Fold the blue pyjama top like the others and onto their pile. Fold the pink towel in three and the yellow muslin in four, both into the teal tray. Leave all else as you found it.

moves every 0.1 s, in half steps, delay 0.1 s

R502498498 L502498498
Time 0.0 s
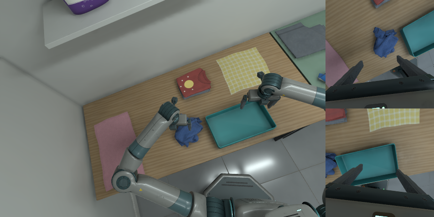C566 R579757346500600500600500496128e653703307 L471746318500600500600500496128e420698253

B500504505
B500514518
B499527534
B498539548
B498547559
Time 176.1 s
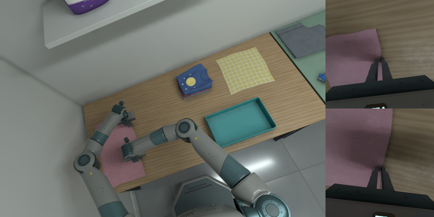C566 R399802285490599496595511531008e487716305 L380801344490599497595510530008e368705267

R492502494 L490504494
L492504494
hold
hold
hold
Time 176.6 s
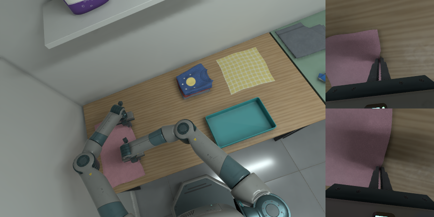C566 R398801285490599496595511530007e486716304 L379801343490599497595510530007e367705267

R514496502 L512498500
R530492507500500502500 L528492505500500502500
R552490515 L552490513
R573490522498500504500 L573488522498500504500e545496539
R591490529498500504490 L593490527498500504500e559500552
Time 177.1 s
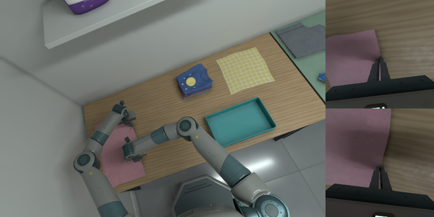C566 R404800287489599496594512531006e493715310 L384800345490599497595511530005e370705269

R603492531498500504500 L605492531498500506500e569502554
R609496533498500502500 L609494531e573504554
R611500533498500502500 L611496533500500504500e580506556
R611500533498500502500 L611496533500500504500
R611500533498500504500 L613496533500500504500
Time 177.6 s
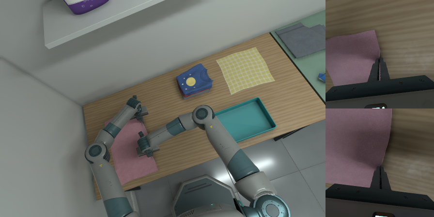C566 R424799293486599495594515530003e513714322 L405800352486599496594514530005e384704280

R613500533498500504500 L613496533498500504500
R613500533498500504500 L613496533498500504500
R613500533498500504500 L613498533498500506495
R613500533 L613498533e615514543
R613500533498500502500 L613498533500500506500e623512539
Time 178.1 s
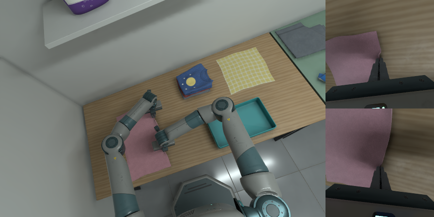C566 R446799300482598494593519530003e537713329 L428799359483598494594518530003e403707289

R611500535498500504500 L611498533e625514536
R609500535498500504500 L611498533500500504500e635518530
R609500533498500504500 L611498533500500504500
R607498533498500504500 L607496533500500506500
R603498531 L603498531
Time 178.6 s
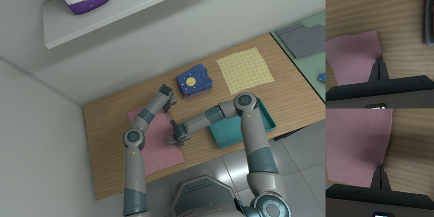C566 R468799307479598493593522530003e562712331 L450799366480598493593521530003e429710295

R589500527498500502500 L591498527
R575504522500500502500 L568498516502502504500
R562506518500500502500 L540500503e639532482
R544506511
R526504505
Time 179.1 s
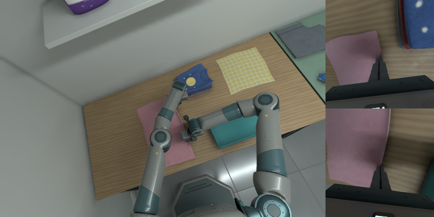C566 R483800312477597492592524530003e579711328 L463799370479597493593522529003e458715293

L496500490500500502500
R504502500
hold
hold
R502502498500500500510 L496498490500500500510e490504502
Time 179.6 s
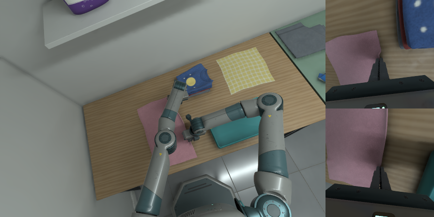C566 R485800312477597492592524530003e581711328 L463799370478597493593523529003e461715293

R502502498500500500523 L496498490500500500523e482500503
R500500500 Le484500504
R500494500 L496490492
R502482500 L498480488
R504468500 L498466488
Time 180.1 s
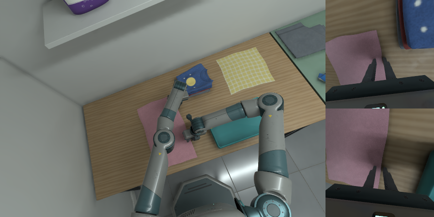C566 R485800313477597492592524530026e582711328 L463799370478597493593523529026e457715293

R506458500 L496456488
R506456498500502498500 L494456486
R508462494498508498500 L481462479500506498500
R506470490498514496500 L467470467498514496500
R504476486498518494500 L451474459498518494500
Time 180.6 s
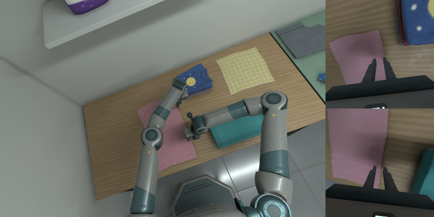C566 R487792313477597493593524526026e584707328 L461792368478597494594523526026e440708296

R503480482498522492500 L441476452496522492500e372470492
R505478480498528492500e488482506 L428474438496528490500
R507474476496536490500 L418472426494534490500
R509474472496540490500 L414474414494540490500
R509476470496542488500 L417474410494542488500
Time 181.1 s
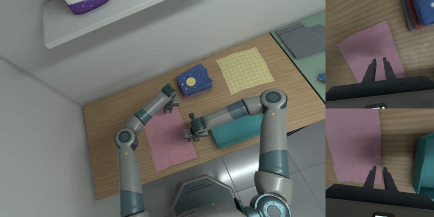C566 R488788309482598495598519506026e581703329 L447787357482598496598518507026e409701292

R509478470496540488500 L423478408492542488500
R509482472496542488500 L431482408492542488500e382482445
R509486470496542488500 L441488408492542490500
R509492470496542490500 L451492407494542490500
R507498470496544492500 L457496403496544492500
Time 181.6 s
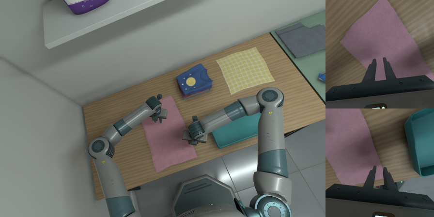C566 R490785304488599497597511477026e577702330 L434784339488599497597511478026e384697280

R507498470498546492500 L463498399498546492500
R503500468500546494500 L469500395498548494500
R503502466502546494500 L473504387498548494500
R501506464502548494500 L477506383498548496500e430500436
R501508466500548494500 L483508379500548494500e434500434
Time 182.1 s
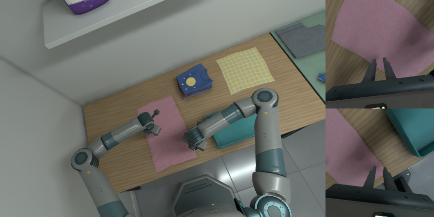C566 R490785298492600499585506448026e573704330 L427784318492600500585507448026e367697267

R499510466500548494500 L491510380500548494500e440502436
R497510468500548494500 L497510382500548494500e446504438
R497510470502548494500 L507510388498546494500
R497512472502546496500 L513512396498544496500
R499512476502540498500e474518499 L521514405500540498500
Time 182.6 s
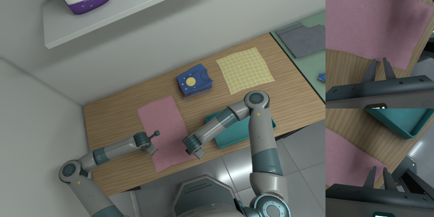C566 R490787292497600502564504423026e566709331 L426787296496600503564505423026e356698256

R499514478502534500500 L525516411502536500500
R501518480504530500500 L526518415502532500500
R501522482504528502500 L528522417502528500500
R501524482504528502500 L528524419504528502500
R498524484504528502503 L526526421504528502503
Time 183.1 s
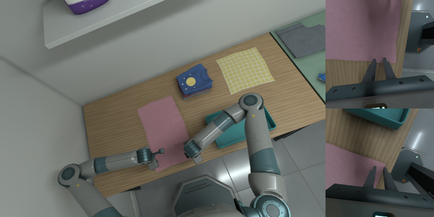C566 R489791288497600505545506411026e562714330 L431791279497600506545506411026e354702253

R498526484504528502500 L526528423504528502500e506528504
R498526488504526502500 L524526433502526500500
R498518492504518500500 L517518452502518500500
R500510496502510500500
R500502498
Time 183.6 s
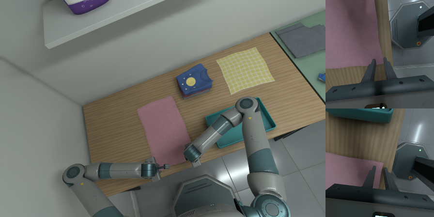C566 R489796286497600508531508405029e560720329 L435795267497600508531509405029e355707253

L502500494
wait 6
L502500500
hold
hold
L500500498
hold
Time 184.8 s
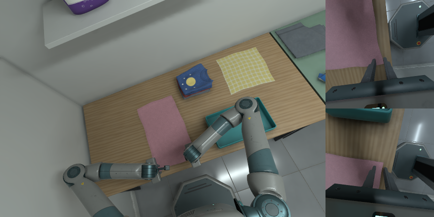C566 R489796286497600508530508405029e560720329 L435796267497600508530509405029e355707253

hold
hold
R502512496 L504510494
R502522494 L506522490
R504528494 L504528490
R502526496 L502526494
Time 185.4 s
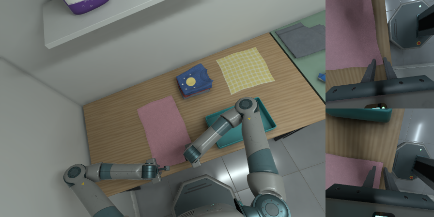C566 R489798285497600507530508405029e560722328 L435798266497600508530509405029e356710253

R502522498 L502522498
R502516498500500500495 L502516498500500500495
R502510500 L502510500
R500504502500500500496 L500504502500500500496
R500502504 L500500504
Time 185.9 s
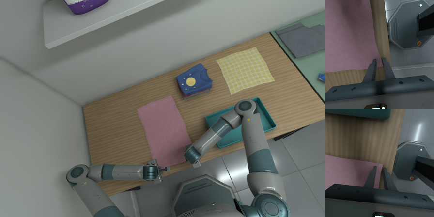C566 R489802285497600508530508405020e560724328 L435802266497600508530509405020e356712253

R500502504500500500496 L500500506500500500496
R498500506
R498500506500500500495 L498500506500500500495
R498500506 L498500506
R500502506500500500494 L498500506500500500494
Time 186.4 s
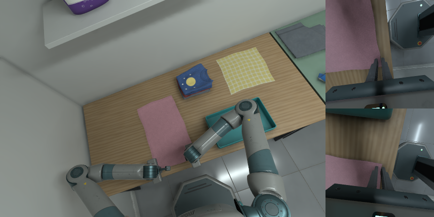C566 R489802286497600507531508405013e560724328 L435802267497600508530508405012e356712252

R498502508500500500494 L498500508500500500494
R498502510 L498502510
hold
L498502506
hold
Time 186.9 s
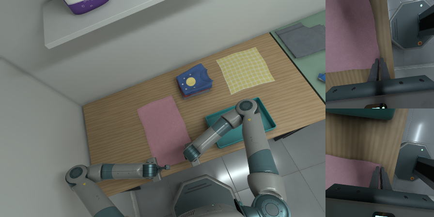C566 R488801288497600507531508405007e561723328 L434801268498600508530508405006e355711252

hold
hold
R500476504496500500500 L498476504496500500500
R498450508492500498500e504458510 L498450508492500498500
R495428518488500498500e510436514 L495430518488500498500
R493420526488500496495e508432514 L493420526488500496500
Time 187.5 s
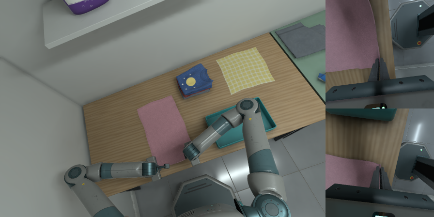C566 R488797289498600505531505405004e561719329 L434797269498600505530506405004e355706252

R489420536486500496500 L489420536486500496500
R485424544486500496500 L487422544486500496500
R482430556486500496500 L482428556486498496500
R478434563486500496500 L480434563486500496500
R476442571486500496500 L478442571486500496500
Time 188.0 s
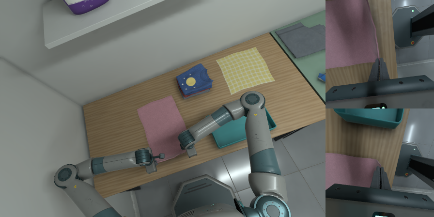C566 R485783297501600496531496405003e563707331 L431782278501600496530496405004e353693252

R474450579486500496500 L476448579486500496500
R474458585486500496500 L474458585486500496500e515472520
R471466589488500496500 L471466589488500496500
R469478591488500496500 L471478591488500496500
R469488593488500496500 L469486593488500496500
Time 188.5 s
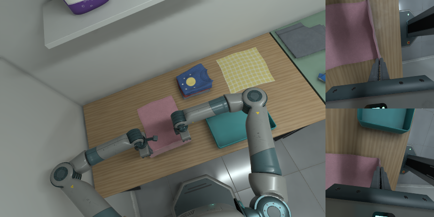C566 R480774314504599486530485406003e560702332 L426774295504599486530486406004e356688256

R469498593488500496500 L469498593488500498500
R471506593488500498500 L469506593488500498500
R471518589488500498500 L471518589488500498500
R474528587488500496500 L472526587488500496500e551528553
R474538581488500496500 L474536581488500496500e554532556
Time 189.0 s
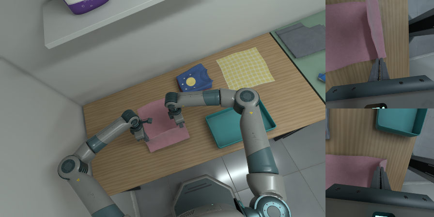C566 R473775333507597476530475408003e551704332 L420774313507597477529476408004e364692265

R476546575488500496500 L474546575488500496500e560538556
R478554565488500496500 L478554567488500498500
R480560557488500496500 L480560559488500498500
R485568548490500496500 L485566548488500498500
R489572540490500496500 L487572538490500498500
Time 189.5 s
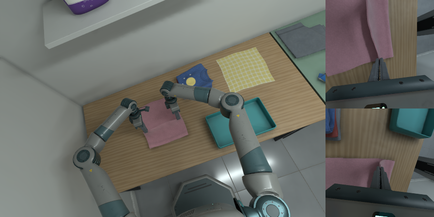C566 R469785347510594467529465411003e535711329 L415784328510594467528466410004e376700275

R493578528 L491578526
R495576518 L495576518
R500556508 L498556510
R500532502
hold
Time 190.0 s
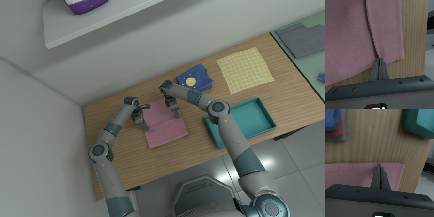C566 R467798353511592463528462412003e525718326 L413798333511592464528462412005e383710279

hold
hold
L500502498500500500495
hold
L502500496
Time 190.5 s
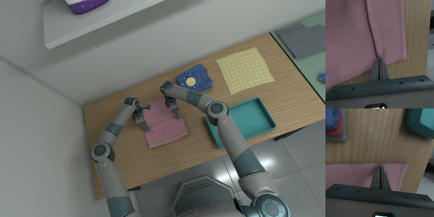C566 R467799353511592464529462412003e525718325 L413799333511593464528462412000e384710279

hold
R502500496500500500510 L502500496502500500512
R502498498500500500509 L500498498
R502496500500500500511 L500498500500498500518
R500494502 L500494502
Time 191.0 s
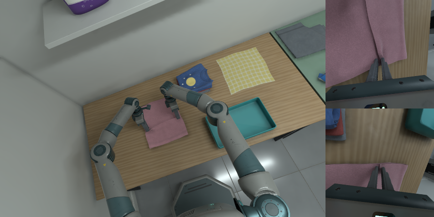C566 R467799353512592463529462412024e525718325 L413799333511593464528462412024e383710279

R500494506 L500492506
R496490516 L495488518
R493482526502500500500 L493482526502500502500e531492519
R491472528510500502500 L493470528510502504500
R493462524516500504504 L493462524516502506504
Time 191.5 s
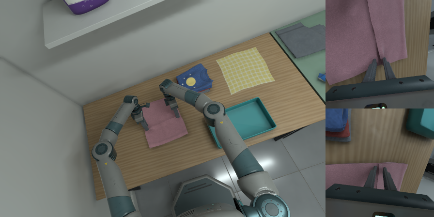C566 R465797357511593464529463412024e520716324 L412797337511593465528463412024e386709281

R497454520522500507500 L493456520522500507500
R498454516522500509500 L496456516522500507500
R498468510516500506500 L498466512
L500482506508500502500
R500492500 L500492502
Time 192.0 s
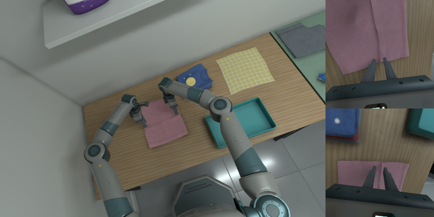C566 R464790360508597476530475408028e529711328 L411790341507597476529475408028e381702278

hold
hold
hold
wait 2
B501500500
B508500500
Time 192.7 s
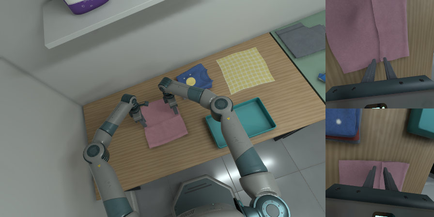C566 R464790360508597476530475408028e529710328 L411790341507597476529475408028e380702278

B519500500
B528500500
L500504504500500500500 B533500500
B534500500
B528501500
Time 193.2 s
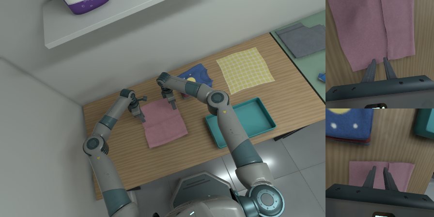C566 R460791373508597476530475408028e524711342 L407790354507597476529475408028e376702292

L502492494 B517501500
R504492490
hold
hold
hold
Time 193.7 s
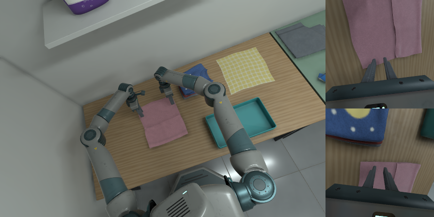C566 R459789378507597477530475408028e524710346 L405789358507597477529476407028e374702295

hold
hold
hold
hold
hold
